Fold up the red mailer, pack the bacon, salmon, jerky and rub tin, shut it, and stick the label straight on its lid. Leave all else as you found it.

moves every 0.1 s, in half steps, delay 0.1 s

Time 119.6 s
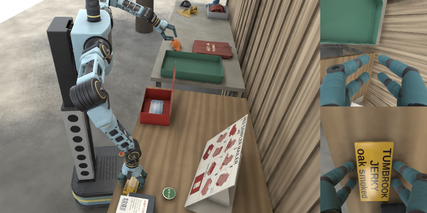C538 R483743418500600499598500479067t519459631i519542631m481542631r481458631e448620415 L534660643580560501559420507014t519516631i519485631m481485631r481515631e419612668

hold
Rt500505500i500495500m500495500r500505500
Rt500505500i500495500m500495500r500505500
Rt500505500i500495500r500505500
Rt500505500i500495500m500495500r500505500
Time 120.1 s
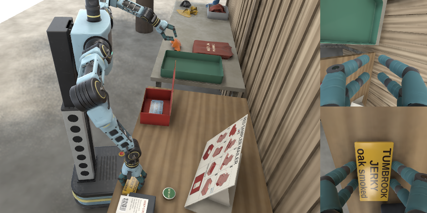C538 R483743418500600499598500479058t519464631i519538631m481537631r481464631e448620415 L533660643580560501559420507014t519516631i519485631m481485631r481515631e419612668

Rt500505500i500495500m500500499r500500499
Rt500502500i500497500m500497500r500503500
Rt500506499i500490499m500490499r500510499
Rt500510498i500484497m500483497r500516497
Rt500512498i500481497m500482497r500518497
hold
Ri500483497r500517497
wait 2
R500468500
R503436507
